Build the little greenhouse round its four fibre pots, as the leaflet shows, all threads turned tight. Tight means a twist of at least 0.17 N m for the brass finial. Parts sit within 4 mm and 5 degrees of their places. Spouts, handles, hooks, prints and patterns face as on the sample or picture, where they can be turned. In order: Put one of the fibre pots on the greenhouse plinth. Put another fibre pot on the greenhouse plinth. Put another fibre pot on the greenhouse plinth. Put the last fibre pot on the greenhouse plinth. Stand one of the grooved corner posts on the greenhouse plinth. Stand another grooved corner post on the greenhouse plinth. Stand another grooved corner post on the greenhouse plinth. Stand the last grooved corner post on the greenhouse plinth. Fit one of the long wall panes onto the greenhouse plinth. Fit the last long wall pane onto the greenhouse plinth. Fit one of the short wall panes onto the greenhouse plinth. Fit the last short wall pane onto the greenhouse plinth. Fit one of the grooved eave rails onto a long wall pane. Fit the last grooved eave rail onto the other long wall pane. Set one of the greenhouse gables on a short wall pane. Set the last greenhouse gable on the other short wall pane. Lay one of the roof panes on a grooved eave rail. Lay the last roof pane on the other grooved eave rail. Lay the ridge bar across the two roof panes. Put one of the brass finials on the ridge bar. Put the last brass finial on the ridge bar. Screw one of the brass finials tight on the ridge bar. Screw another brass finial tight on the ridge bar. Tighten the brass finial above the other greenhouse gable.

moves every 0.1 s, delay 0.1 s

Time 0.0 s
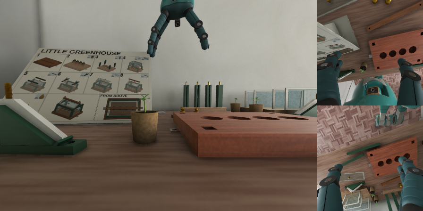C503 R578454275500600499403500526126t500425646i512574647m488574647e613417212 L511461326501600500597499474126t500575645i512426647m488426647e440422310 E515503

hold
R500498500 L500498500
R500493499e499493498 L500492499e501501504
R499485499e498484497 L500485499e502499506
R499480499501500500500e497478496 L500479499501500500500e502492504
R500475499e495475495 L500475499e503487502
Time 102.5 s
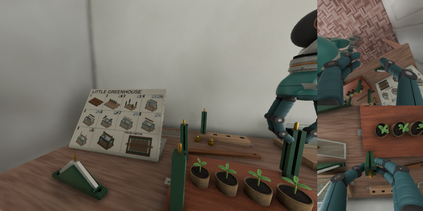C508 R580526309500600501405499531016t500484645i512517646m488517646e634451259 L421482251500600500440500580045t500532646i512469647m488469647e378440192 E478508

R501510499m500476489
R501509500499500500500
hold
hold
hold
R501508499
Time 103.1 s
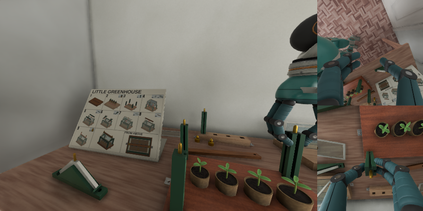C508 R580528309499600501405499531016t500484644i512517646m488517646e633451259 L421482251500600500440500580045t500532646i512469647m488469647e378440192 E478508

R501510499
R500511499
R500511500
R501510500
Rt500528485i500477490
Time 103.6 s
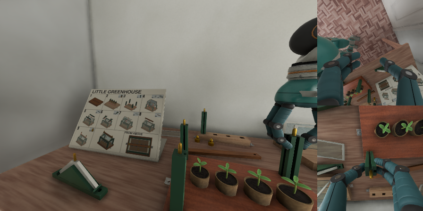C508 R580530309499600501405499531016t500484644i512517646m488517646e633451260 L421482251500600500440500580045t500532646i512469647m488469647e378440192 E478508

hold
hold
R501503499t500526487i500479492m500478491
R501498499t500519491i500485494m500484494
Rt500507497i500494498m500494498
Rt500499500i500501500m500501500
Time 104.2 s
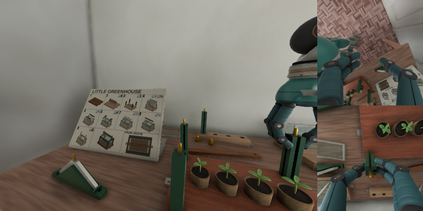C508 R580529309499600500405499531017t500483644i512518646m488518647e633451259 L421482251500600500440500580045t500532646i512469647m488469647e378440192 E478508

Rt500498500i500502500m500502500
R500499500t500498500i500503500m500503500
Rt500498500
hold
Rm500501500
Rt500498500
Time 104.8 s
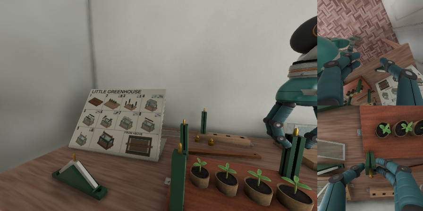C508 R580529309499600501405499531027t500478645i512522647m488522647e633451259 L421482251500600500440500580045t500532646i512469647m488469647e378440192 E478508

Rm500501500
Rt500498501i500501500
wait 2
R500496500t500499500
R500489500
R500480500
R500472500
R500464503500498500500
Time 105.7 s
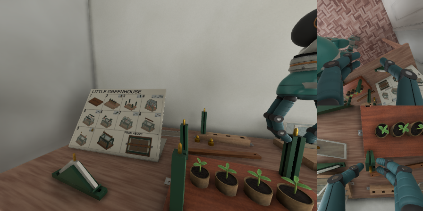C508 R580524309499600501405499531028t500477646i512522647m488522647e634451258 L421482251500600500440500580045t500532646i512469647m488469647e378440192 E478508

R500461508500494500500t500496500i500504500m500504500
R501467519499487500500
R502478531499479500500t500497500i500503500
R502490544500471500500
R502500554500465500500
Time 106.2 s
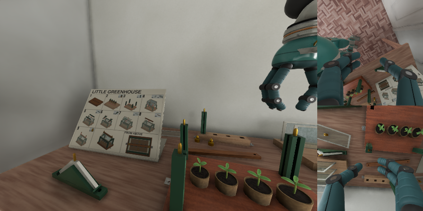C508 R580506320499600500400499506035t500473646i512526647m488526647e630449266 L421482251500600500440500580045t500532646i512469647m488469647e378440192 E478508

R503506557500463499500
R503507558501461499500e474500540
R503507558501461499500e469501539
R503506557501462499500
R502507553501464499500
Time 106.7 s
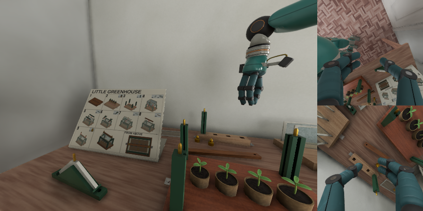C508 R581508348499600498416498445035t500473646i512526647m488526647e618450283 L421482251500600500440500580045t500532646i512469647m488469647e378440192 E478508

R502506545502469499500
R502505532502478499500
R502503520501486499500
R501501510
R500500503501498500500
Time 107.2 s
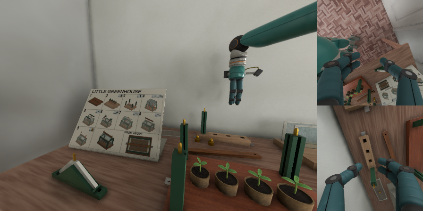C508 R582511369500600499453499412035t500473646i512526647m488526647e602454297 L421481251500600500440500580045t500532646i512469647m488469647e378440192 E478508

hold
hold
B500500501
B500499511
B501498529
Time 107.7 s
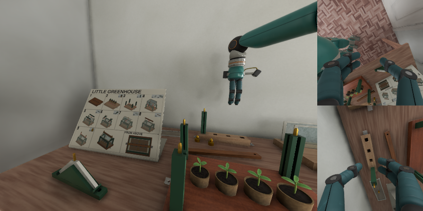C508 R582511370500600499454499411035t500473646i512526647m488526647e602454298 L421482251500600500440500580045t500532646i512469647m488469647e378440192 E478508

B501497544
B501497549
B501497543
B501498527
hold
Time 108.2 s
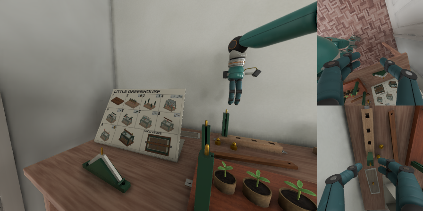C508 R582511370500600499454499411035t500473646i512526647m488526647e602454298 L421482251500600500440500580045t500532646i512469647m488469647e378440192 E478508

hold
hold
R500500500
hold
hold
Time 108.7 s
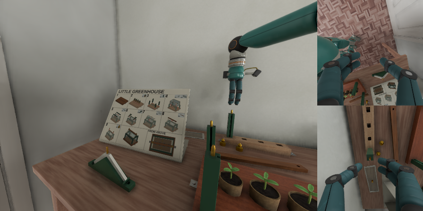C508 R582511370500600500454500411035t500473646i512526647m488526647e602454298 L421482251500600500440500580045t500532646i512469647m488469647e378440192 E478508

R500508501
R501514501
R500511501
hold
R500500500
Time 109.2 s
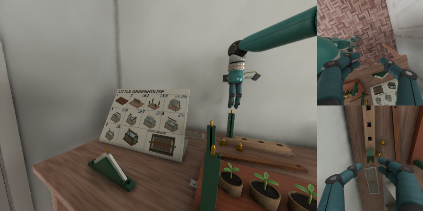C508 R582515370500600499454499411035t500473646i512526647m488526647e602456298 L421482251500600500440500580045t500532646i512469647m488469647e378440192 E478508

hold
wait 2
R500504500499501500500
R499510499
R499517499
R500521500500500499500
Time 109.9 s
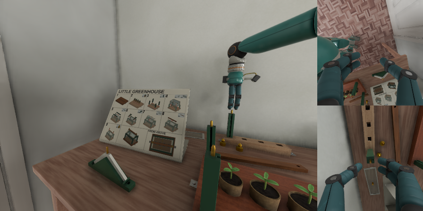C508 R582518370500600499453499412035t500473646i512526647m488526647e602458298 L421482251500600500440500580045t500532646i512469647m488469647e378440192 E478508

R500523500
R500522500t500501500i500499500m500499500
R500517500t500505499i500497499m500496499
R500511500t500501500i500499500m500499500
R500505500t500504499i500497499m500496499
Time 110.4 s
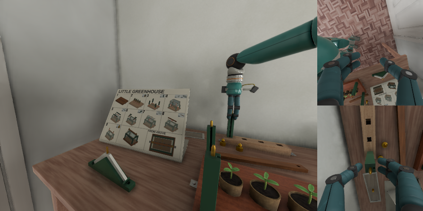C508 R582529370501600498453499412031t500475645i512524646m488524647e603462299 L421482251500600500440500580045t500532646i512469647m488469647e378440192 E478508

Rt500499500i500500501m500500501
Rm500501500
Rt500507500i500493500m500493500
Rt500503500i500498499m500497499
Rt500512496i500490497m500489497
